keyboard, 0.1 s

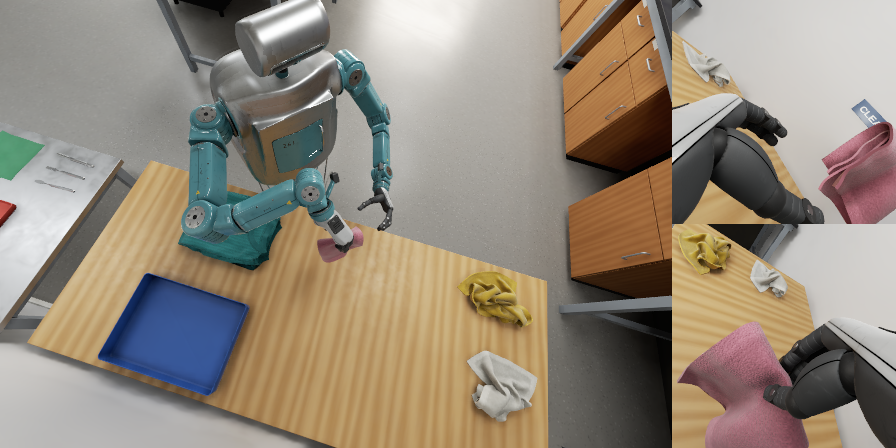R 61 736 235, 0 100 0, 68 0 -74, 5, tips 19 41 123, 21 64 126, 5 56 127. L 192 867 368, -70 -14 -70, -70 0 71, 84, tips 15 3 124, 21 -96 126, 4 -96 126. Base. Camera 1887, 7 93 36, 100 -7 0

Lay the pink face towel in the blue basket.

R> d8 w4 q1 x5 L> a1 r1 s1 k1 j1 x1
